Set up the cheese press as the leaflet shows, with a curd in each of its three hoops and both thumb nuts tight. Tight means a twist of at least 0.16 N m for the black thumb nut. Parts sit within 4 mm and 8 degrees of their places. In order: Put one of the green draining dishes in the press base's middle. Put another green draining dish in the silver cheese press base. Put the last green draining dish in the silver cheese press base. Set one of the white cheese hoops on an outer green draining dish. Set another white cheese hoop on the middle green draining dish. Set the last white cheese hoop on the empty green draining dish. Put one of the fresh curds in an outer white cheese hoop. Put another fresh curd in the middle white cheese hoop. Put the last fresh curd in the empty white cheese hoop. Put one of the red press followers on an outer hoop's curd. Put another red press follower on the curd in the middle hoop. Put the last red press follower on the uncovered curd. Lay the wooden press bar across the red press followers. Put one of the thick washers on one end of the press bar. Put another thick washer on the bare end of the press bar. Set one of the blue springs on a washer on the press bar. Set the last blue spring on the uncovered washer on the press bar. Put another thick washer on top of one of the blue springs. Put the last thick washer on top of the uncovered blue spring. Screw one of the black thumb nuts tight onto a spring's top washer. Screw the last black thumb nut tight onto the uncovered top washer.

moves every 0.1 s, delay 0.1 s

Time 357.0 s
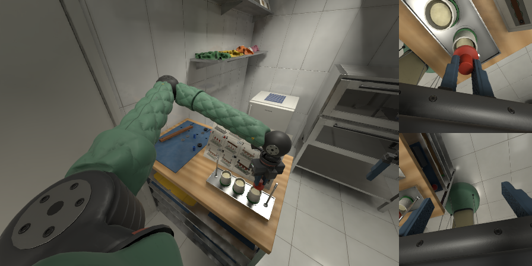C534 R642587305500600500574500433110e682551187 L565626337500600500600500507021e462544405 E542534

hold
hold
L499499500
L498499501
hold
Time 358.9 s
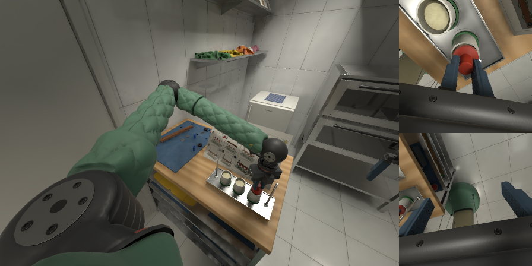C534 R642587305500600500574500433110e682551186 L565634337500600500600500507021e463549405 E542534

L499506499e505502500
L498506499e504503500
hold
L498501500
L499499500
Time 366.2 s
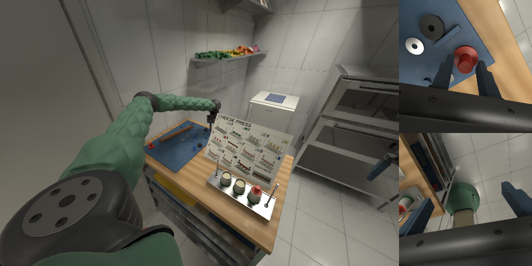C534 R642588304500600500574500433110e683551185 L529652479500600500600500507036e433561402 E542534

hold
L500497498500500500482
hold
hold
hold
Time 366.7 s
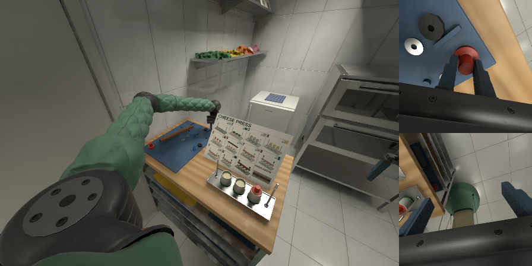C534 R642587305500600500574500433110e683551186 L529653479500600500600500507022e433561402 E542534

L500498499
hold
L500498498500500500496
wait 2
L500484499
L500469499e508491502
L500453499e505483501
L499445498
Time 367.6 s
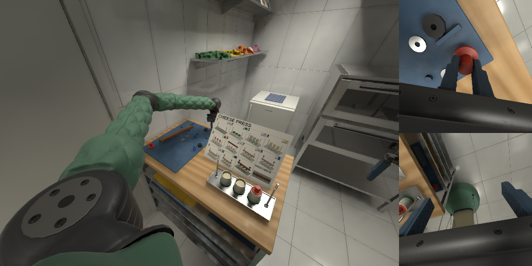C534 R642587304500600500574500433110e683551185 L529647479500600500600500507021e432559402 E542534

L500438498
L500441498
L500440499
L500442498
L501440496e511479501
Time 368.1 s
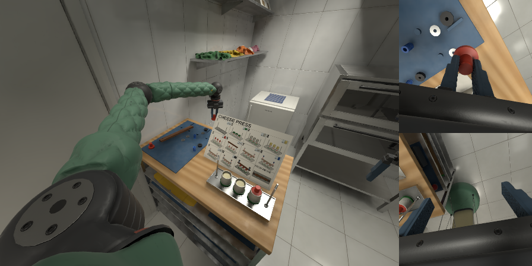C534 R642588305500600500574500433110e683551186 L529618480500600500600500507021e428549402 E542534

L503442492
L507445481
L511454469
L516467457
L519479450
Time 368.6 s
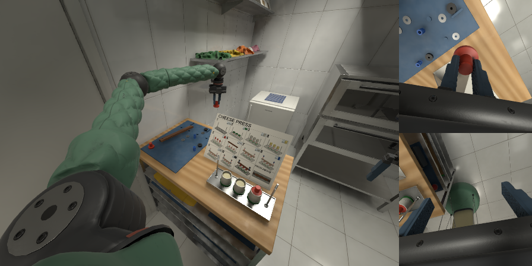C534 R642588304500600500574500433110e683551185 L532590472500600501600500507021e426539400 E542534

L521488447e507494501
L521491446e508493501
L522492443
L520492443
L518491444
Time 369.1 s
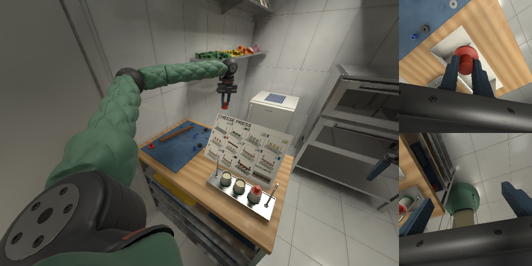C534 R642588305500600500574500433110e683551186 L542583446500600501600500507021e424535399 E542534

L516492444
L514492442e512494502
L512491442e512494502
L510491440e512495502
L507492442e512496502
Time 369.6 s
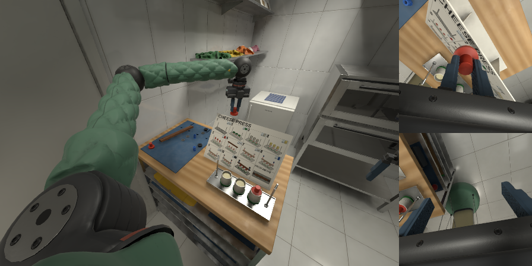C534 R642588305500600500574500433110e683551186 L550579417500600501600500507021e424532399 E542534

L505492441e511495502
L503492442e511492501
L500492441
L498492440
L497491440
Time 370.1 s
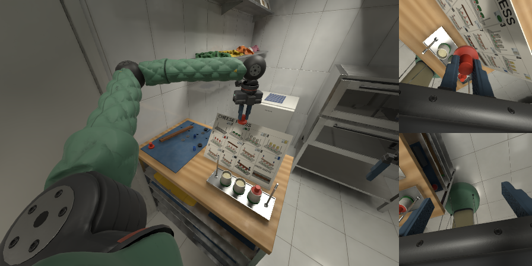C534 R642588305500600500574500433110e683551186 L552575387500600501600500507021e426528399 E542534

L497493441
L497498442e518491502
L497507445e520492502
L497523454
L497540467
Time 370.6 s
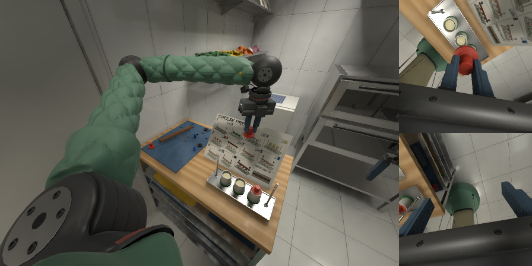C534 R642588305500600500574500433110e683551187 L551575357500600501600500507021e432524399 E542534

L499551483
L499556493e511525507
L498557498e509526506
L498556499e508528506
L499554499e508528506
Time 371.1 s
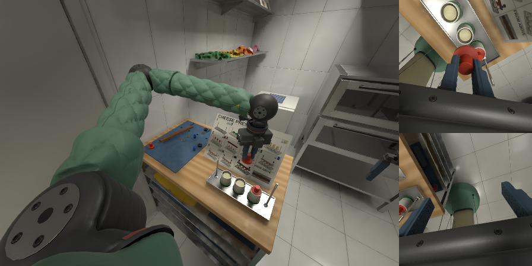C534 R642588305500600500574500433110e683551187 L550601348499600500600501507021e437534402 E542534

L499552499e509527505
L499540499e509521503
L499526499
L499512499
hold
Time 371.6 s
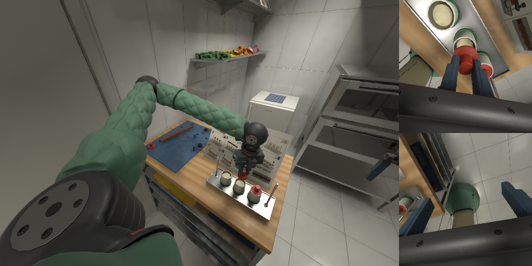C534 R642587305500600500574500433110e683551186 L550625348500600500600500507021e440544404 E542534

hold
hold
hold
L500499499
hold
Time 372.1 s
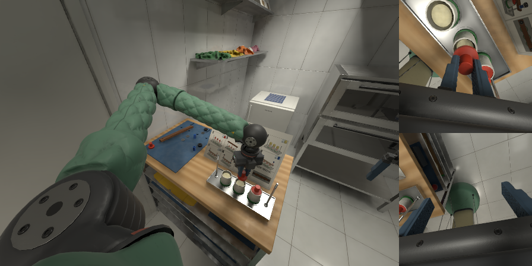C534 R642587305500600500574500433110e683551187 L550626348500600500600500507021e440545404 E542534

L499500500
hold
L499499499
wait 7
L498498499
hold
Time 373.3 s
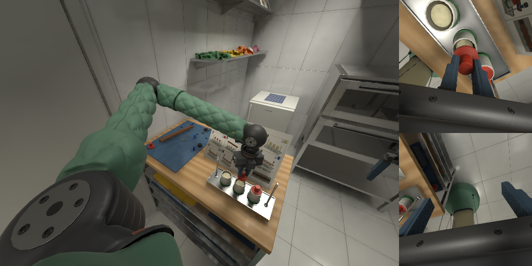C534 R642587305500600500574500433110e683551186 L550626348500600500600500507021e440545404 E542534

hold
hold
L499507499
L498515498
L498516498
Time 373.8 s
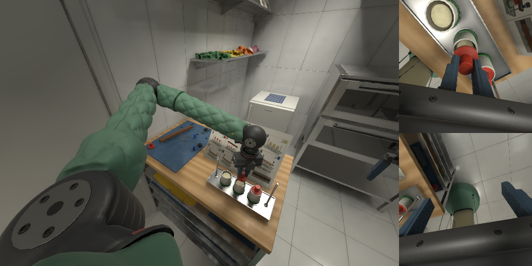C534 R642587305500600500574500433110e683551187 L550628348500600500600500507021e440546404 E542534

L499512499
L499508499
L499505499
L499505499
L499505499
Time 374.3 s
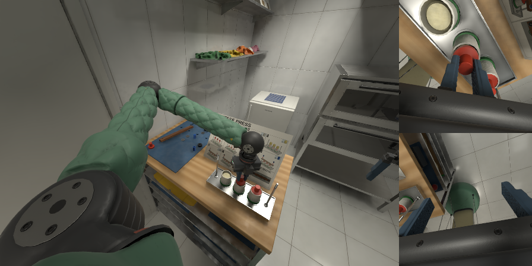C534 R642587305500600500574500433110e683551186 L550634348500600500600500507021e441549404 E542534

L499506499e505502501
L500506499
L500503499
hold
hold
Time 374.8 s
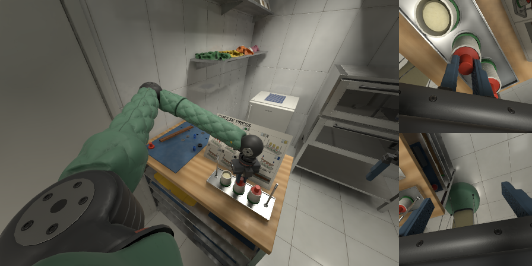C534 R642588305500600500574500433110e683551186 L550637348500600500600500507021e442551404 E542534

L499499500500499500511
hold
hold
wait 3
L499485499
L499470499500500499504
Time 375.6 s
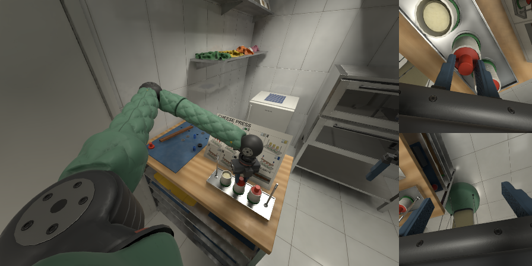C534 R642588305500600500574500433110e683551186 L550637348500600500600500508032e441551404 E542534

L499456499e496480498
L498447499e496475497
L496443501e493476496
L491447505e486480495
L478459513e472488492
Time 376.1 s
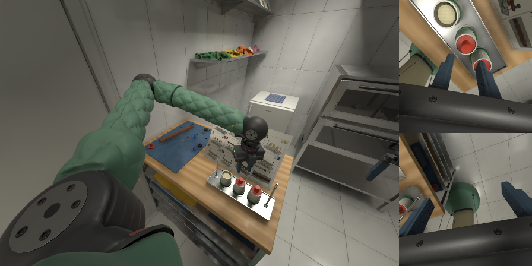C534 R642588305500600500574500433110e683551186 L549615348501600500600499508036e437540403 E542534

L465472521e456498489
L456489526e447509486
L453502528e445515484
L452510529e444517481
L454510528
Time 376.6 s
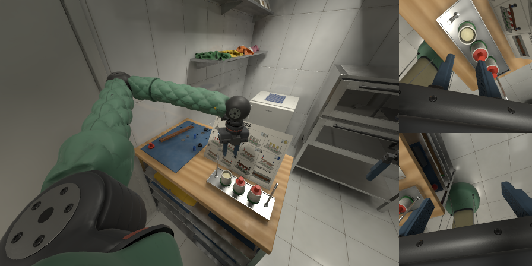C534 R642588305500600500574500433110e683551187 L532603360501600500600499508036e411540396 E542534

L454511528
L455510528
L455510527
L455510527
L453510528
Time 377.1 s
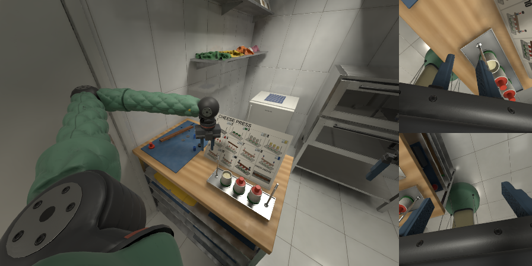C534 R643588305500600500574500433110e683551187 L508610375501600500600499508036e381550382 E542534

L455510527
L455510527
L455510528
L455509528
L454509527e478510473
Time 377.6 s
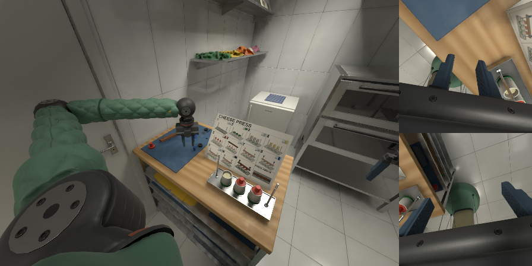C534 R643588305500600500574500433110e684551187 L484616391501600500600499508036e360558363 E542534

L455510527e480510475
L454510528e482510476
L454510528e484507478
L454510527e486506480
L455509527e490505484
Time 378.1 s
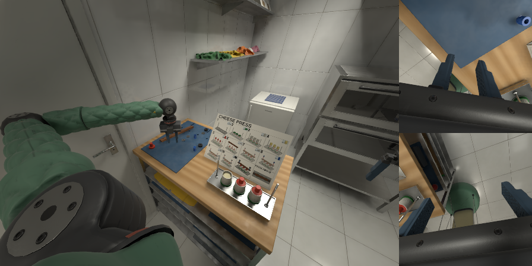C534 R643588305500600500574500433110e684551187 L460622406501600499600499508036e347563347 E542534

L454509528e492505486
L453510528e493502488
L454510528e495501491
L455510527e496501493
L455509528e499501497
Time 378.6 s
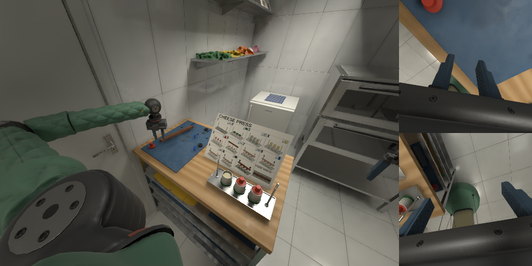C534 R643587305500600500574500433110e684551187 L436628421501600499600499508036e341566337 E542534

L456511526e499500498
L461512524e500500500
L474515515e502499504
L489516506e503499506
L498510500
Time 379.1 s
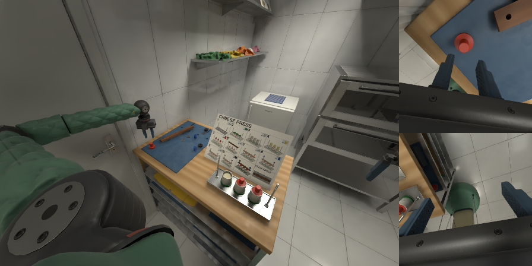C534 R644588305500600500574500433110e684551187 L415636435501600500600499508036e340567333 E542534

hold
hold
hold
hold
hold
hold
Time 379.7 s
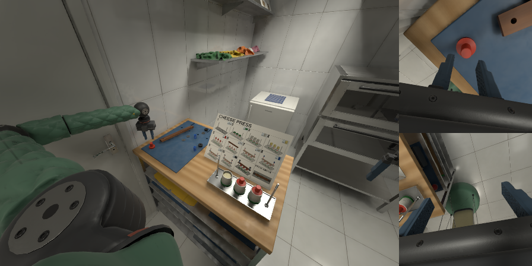C534 R644588305500600500574500433110e684551187 L415639435501600500600499508036e339567334 E542534

L501498498
hold
hold
hold
L501508498
L501519498
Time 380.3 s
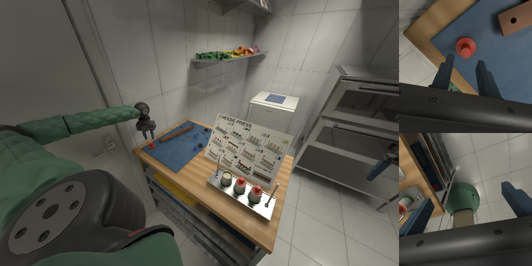C534 R644588305500600500574500433110e684551187 L415639435501600500600499508036e339567334 E542534

L501526498
L500526499e506498511
L499521498e506502510
L500513498
L500505498
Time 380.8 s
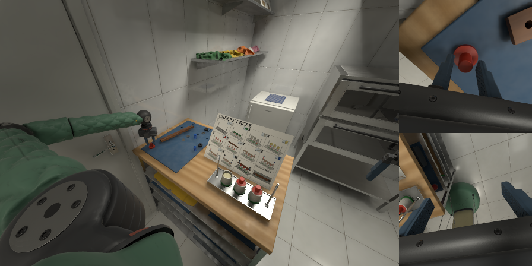C534 R644588305500600500574500433110e684551186 L415652435500600500600500508036e341566336 E542534

hold
hold
L500498499500501500482
hold
hold
hold
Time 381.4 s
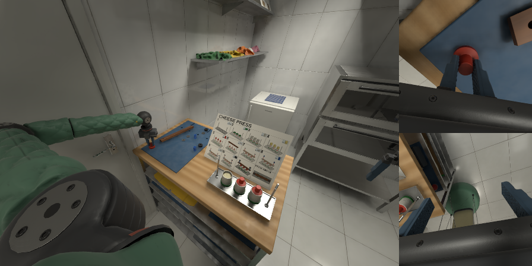C534 R644588305500600500574500433110e684551187 L415653435501600500600500507022e341566336 E542534

hold
L500498498500500500496
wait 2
L502485498
L506472496
L518465488
L531467479e502501504
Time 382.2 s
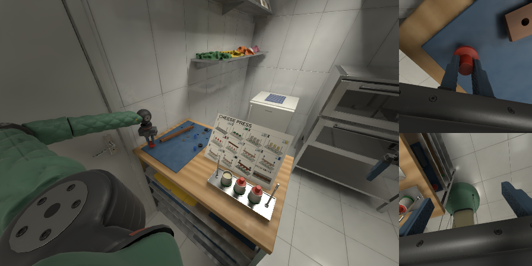C534 R644588305500600500574500433110e684551186 L416648434501600500600499507021e340566335 E542534

L540473473e505501509
L544478472e508499514
L547481471e510496518
L546481471500500500500e511494520
L546481470e513495522
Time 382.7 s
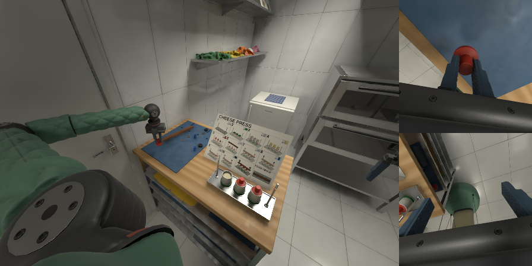C534 R644588305500600500574500433110e684551187 L436635422500600500600500507021e342566338 E542534

L546480470e516495525
L546480471e516493526
L545482470
L547480470
L547480471
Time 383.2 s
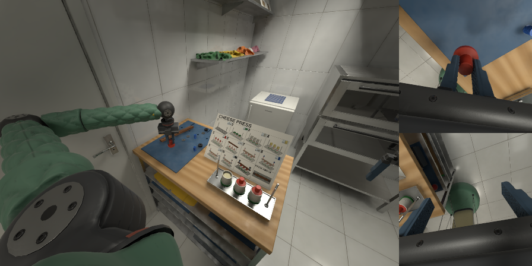C534 R643588305500600500574500433110e684551187 L460626406500600500600500507021e348563348 E542534

L546481470
L545481470
L546481470
L546481471
L546480470
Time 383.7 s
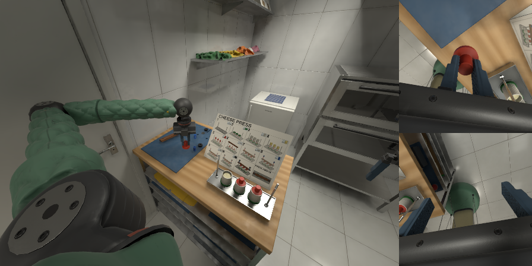C534 R643588305500600500574500433110e684551187 L485616392500600500600500507021e361557364 E542534

L546480470e545482537
L546481470e549480537
L546480470e552479536
L545481470e554479533
L545482470e556479531
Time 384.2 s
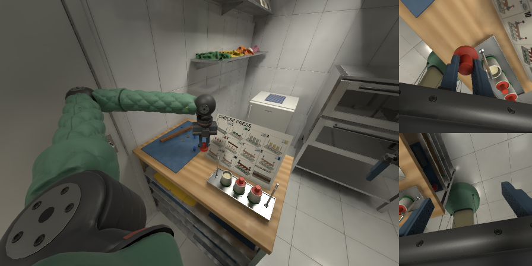C534 R643588305500600500574500433110e683551187 L509607376500600500600500507021e383549383 E542534

L546486470e559481529
L546493470e561483527
L539513474e556492522
L528532481e544503516
L514545490e529515511
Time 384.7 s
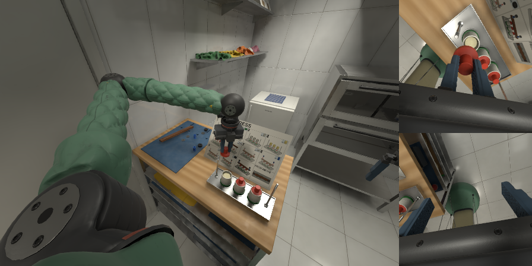C534 R643588305500600500574500433110e683551187 L532604362500600500600500507021e411540396 E542534

L504548496e515519508
L498539499e510517504
L497528499e506513503
L499513499
L500502499
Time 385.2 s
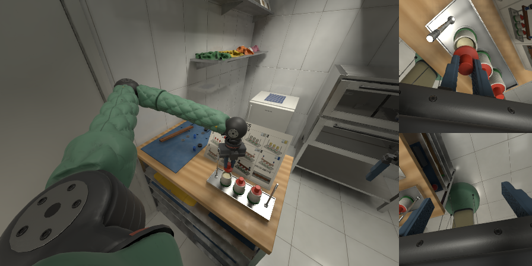C534 R642588305500600500574500433110e683551186 L536625359500600500600500507021e418546399 E542534

hold
hold
hold
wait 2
L499499500
hold
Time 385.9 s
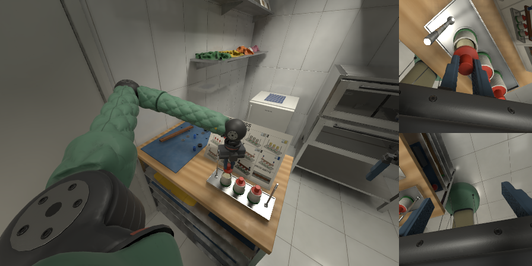C534 R642588305500600500574500433110e683551186 L536626359500600500600500507021e418547399 E542534

L499499499
hold
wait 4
L499506499
L499514499
L499516499
